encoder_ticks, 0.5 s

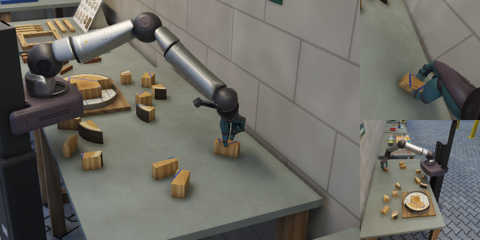R joints 31 73 -38 62 -97 -72 61, 539 -380 58, 2 1 -100, 85 52 2, 35, tips 15 22 124, 23 73 125, 6 72 125, -10 40 66, -21 39 60. Torso joints 770. Base. Camera -573 -1500 892, 56 70 -44, 78 -62 1
2404,2878,1619,2751,943,1226,2738,35,15,22,124,23,73,125,6,72,125,-10,40,66,-21,39,60,770,0,0,2048

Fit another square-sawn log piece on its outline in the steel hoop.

2407,2892,1624,2745,951,1234,2731,31,15,21,124,23,65,125,6,68,125,-10,40,66,-21,39,60,770,0,0,2048
